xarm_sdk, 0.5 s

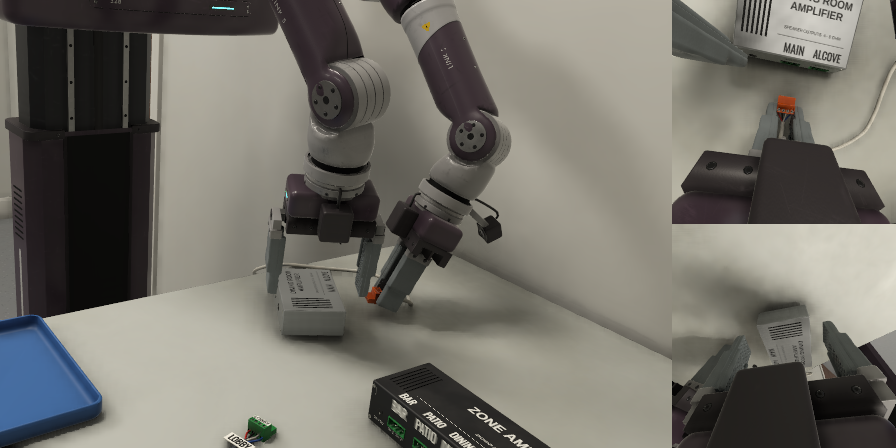R 520 -34 870, -15 9 -98, -55 -83 1, 94. L 529 83 827, -21 -32 -92, -84 55 0, 19. Camera 1034 -545 1196, -66 68 -33, 68 72 11
right.set_servo_cartesian([519.7, -34.5, 870.3, 179.4, 10.2, -33.5])
right.set_gripper_position(846)
left.set_servo_cartesian([529.2, 82.7, 826.7, -179.8, -22.4, -123.3])
left.set_gripper_position(171)

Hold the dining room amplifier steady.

right.set_servo_cartesian([515.3, -32.0, 833.3, 179.5, 10.2, -33.5])
left.set_servo_cartesian([521.8, 66.0, 819.3, -179.9, -20.9, -123.8])
left.set_gripper_position(0)
